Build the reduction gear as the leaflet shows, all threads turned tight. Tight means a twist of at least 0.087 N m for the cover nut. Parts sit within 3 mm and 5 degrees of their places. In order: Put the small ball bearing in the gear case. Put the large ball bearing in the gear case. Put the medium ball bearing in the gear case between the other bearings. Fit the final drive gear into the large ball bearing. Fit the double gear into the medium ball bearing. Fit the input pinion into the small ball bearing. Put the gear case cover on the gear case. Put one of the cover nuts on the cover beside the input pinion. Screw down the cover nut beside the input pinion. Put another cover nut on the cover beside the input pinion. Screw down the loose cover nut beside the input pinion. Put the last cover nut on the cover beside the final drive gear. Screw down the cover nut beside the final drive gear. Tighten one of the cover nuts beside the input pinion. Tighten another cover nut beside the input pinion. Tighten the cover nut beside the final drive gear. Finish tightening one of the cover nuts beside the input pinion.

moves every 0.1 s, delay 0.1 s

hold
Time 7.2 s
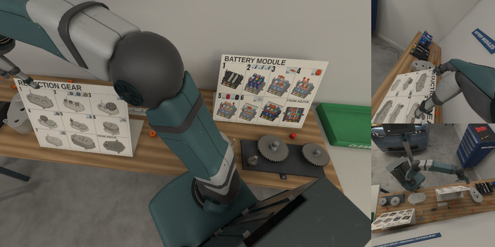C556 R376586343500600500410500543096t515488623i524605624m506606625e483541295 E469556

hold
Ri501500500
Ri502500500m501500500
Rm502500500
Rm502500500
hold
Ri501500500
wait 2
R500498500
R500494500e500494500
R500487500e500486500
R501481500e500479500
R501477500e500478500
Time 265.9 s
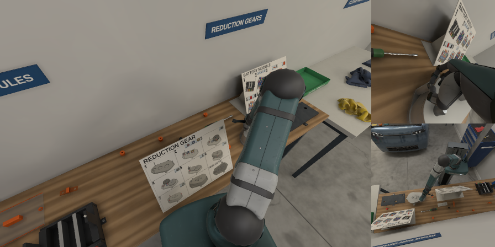C550 R585698405501600502542498591000t514536607i522554609m507543571e557570334 E483550

Rt505506497i499494497
Rt503500499i500501500
Rt503499499i500504500
Rt502498499i500505500
Rt498498500i501504500
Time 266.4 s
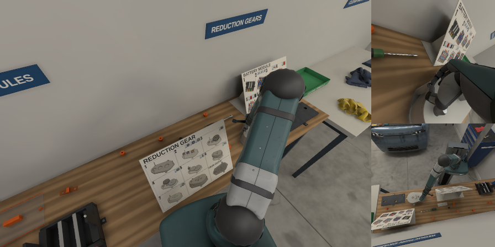C550 R585698405501600502542498591000t518534607i519555608m507543571e557570334 E483550

Rt494499500i505501500
Rt491501500i508498500
R500500500t491502500i507497500
Rt495503500i504496500
Rt500505499i499494498
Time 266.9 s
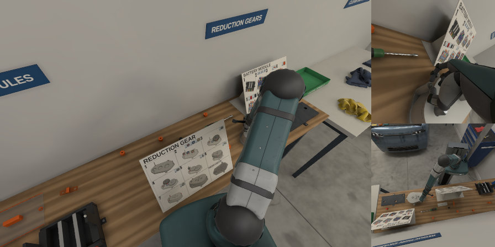C550 R585698404501600502542498591002t511534606i526557608m507543571e557571334 E483550

Rt505507498i496492497
Rt506507498i495492497
Rt505504499i496494498
Rt506504498i496495497
hold
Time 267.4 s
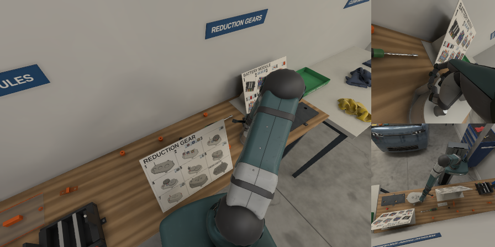C550 R585698405501600502542497591000t511537607i525553609m507543571e557570334 E483550

Rt506505497
Rt506505497i497495496
Ri497495496
Rt506506497
Ri498494497
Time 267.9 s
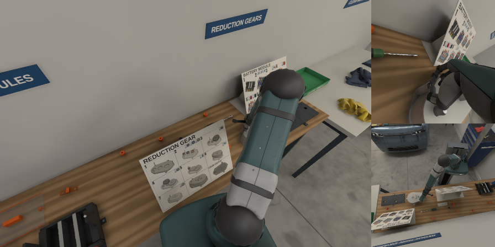C550 R585698405501600502542498591000t515535607i521554609m507543571e557570334 E483550

Ri499494497
Rt502499499i498502499
Rt502498499i499505500
Rt501498499i501505500
Rt497498500i504503500
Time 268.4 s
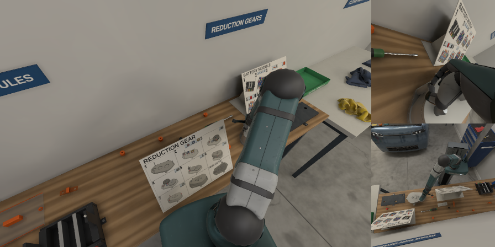C550 R585698404501600502542498591000t518534606i519556608m507543571e557571334 E483550

Rt492500500i507499500
Rt490501500i508497500
Rt493502500i505496500
Rt498504500i501495499
Rt503507499i497493498
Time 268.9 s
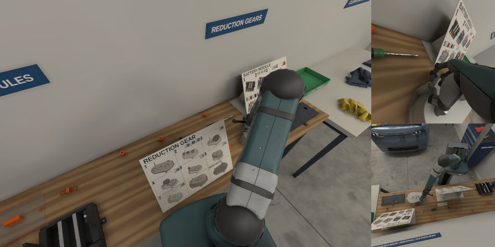C550 R585698404501600502542498591001t509534606i527556608m507543571e557571334 E483550

Rt505508498i495492497
Rt506505499
hold
Rt506504498i497495497
Ri496495496
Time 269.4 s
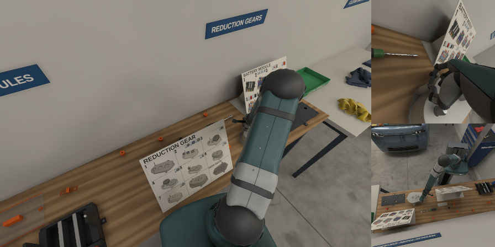C550 R585698405501600502542497591000t511537607i525553609m507543571e557570334 E483550

Rt506505497
hold
Rt506506496i498494496
hold
Ri499494497
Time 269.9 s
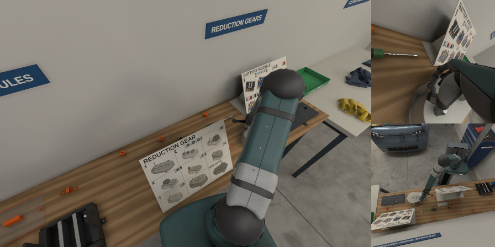C550 R585698405501600502542498591000t515535607i521554609m507543571e557570334 E483550

Rt502499499i499501499
Rt502498499i499504500
Ri499505499
Rt498498500i502504500
Rt494500500i506501500
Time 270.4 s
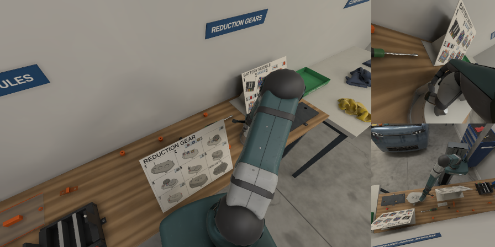C550 R585698404501600502542498591002t518533606i518557608m507543571e557571334 E483550

Rt491501500i509498500
Rt491502500i507497500
Rt496503500i503495500
Rt501505500i498493499
Rt505508498i495492497
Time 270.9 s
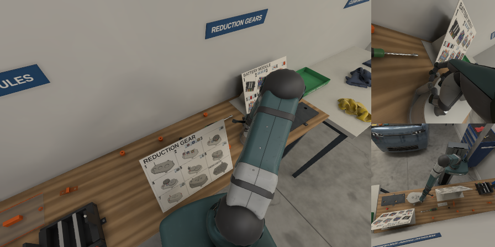C550 R585698404501600502542498591000t508534606i528556608m507543571e557571334 E483550

Rt506506498i495493497
hold
Rt506504498i497494497
hold
Rt505505497i497494496
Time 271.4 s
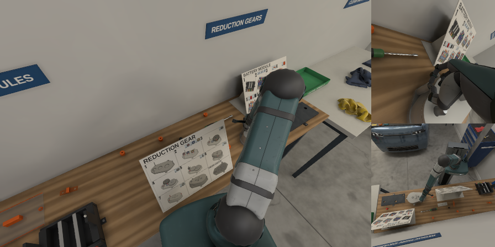C550 R585698405501600502542498591000t512536607i524554609m507543571e557570334 E483550

Rt506505497i496495496
hold
Rt505506496i497495496
Rt505506497
Rt503500500i499500500
